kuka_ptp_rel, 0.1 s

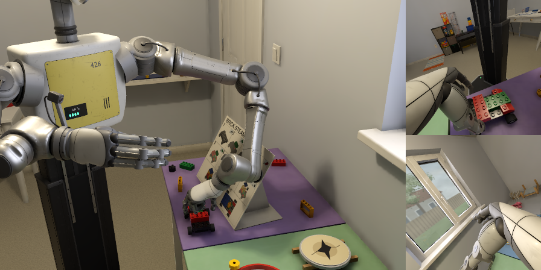R joints 34 48 -9 111 -112 41 -109, 636 -120 555, 22 94 -25, 97 -18 17, 104, tips 9 -10 133, 25 112 135, 7 113 135, -11 113 131. L joints 56 60 -103 95 -59 54 88, 340 247 84, -28 18 -94, 48 87 2, 52, tips 11 -4 134, 17 -98 136, 7 -47 73, -11 -45 64. Torso joints 829. Base. Camera 1247 -518 879, -69 60 -40, 67 74 -4

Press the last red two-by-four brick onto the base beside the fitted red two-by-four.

R: PTP_REL {A1 0.04, A2 -0.02, A3 0.00, A4 0.08, A5 -0.12, A6 0.07, A7 0.12}
L: PTP_REL {A1 0.93, A2 2.55, A3 0.81, A4 2.09, A5 1.00, A6 0.90, A7 0.41}
L: GRIP(55.9)
L: SET_index({index_x -1.0, index_y 0.9, index_z 0.2})
L: SET_middle({middle_x 0.0, middle_y 0.5, middle_z 1.8})
L: SET_ring({ring_x 0.0, ring_y 0.7, ring_z 2.3})
